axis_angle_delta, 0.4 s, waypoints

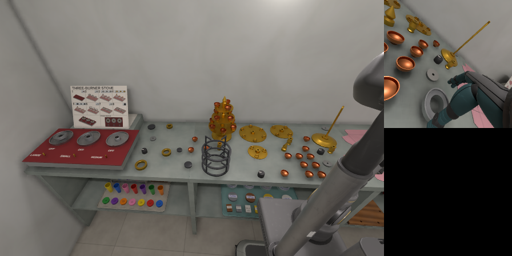R 343 -280 915, 7 -3 -100, 92 -38 7, 81, tips 13 -9 104, 18 88 105, 3 88 105. Base. Camera -297 436 1678, 78 10 -61, 9 -100 -4

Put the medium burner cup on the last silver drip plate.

position: -0.1 -0.3 -3.1; thumb: 0.0 0.0 0.0; index: 0.0 0.0 0.0; middle: 0.0 0.0 0.0
base: 0.0 0.0 0.0
